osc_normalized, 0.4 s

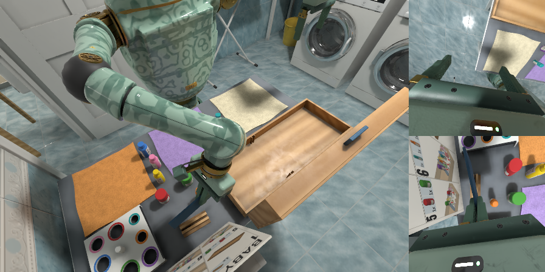R 614 -243 924, 6 -42 -91, -99 -11 -1, 4. L 387 386 1072, 0 0 -100, 0 -100 0, 110. Base. Camera 771 -288 1422, -52 27 -81, 56 83 -8

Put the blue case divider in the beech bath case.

[-0.108, 0.318, 0.021, -0.006, 0.004, 0.421, 0.99, 0.000, 0.000, 0.000, 0.000, 0.000, 0.000, -1.00, 0.000, 0.000, 0.000]
